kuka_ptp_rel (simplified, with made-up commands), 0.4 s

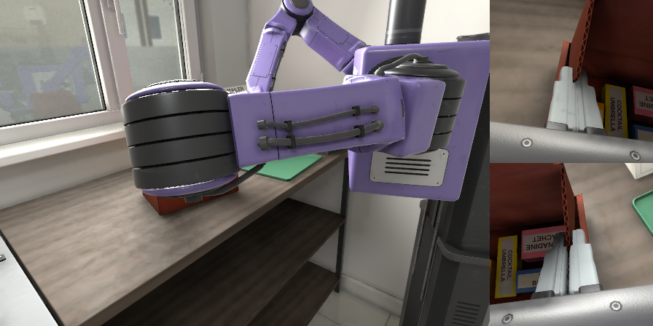R joints 132 5 49 118 -71 -94 -11, 482 -99 134, 61 -45 -66, -59 -80 0, 6. L joints 94 48 71 110 -144 -32 -102, 610 67 122, 72 -51 -47, -58 -81 1, 2. Torso joints 716. Base. Camera 155 660 382, 30 -89 -35, -95 -31 -4

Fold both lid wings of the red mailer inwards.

R: PTP_REL {A1 -0.29, A2 -9.32, A3 -3.07, A4 -0.50, A5 0.34, A6 -3.47, A7 9.79}
R: GRIP(0.0)
L: PTP_REL {A1 -25.18, A2 2.71, A3 21.88, A4 0.13, A5 -15.24, A6 2.88, A7 -3.46}
L: GRIP(0.0)
SET_torso({t1 -0.8})
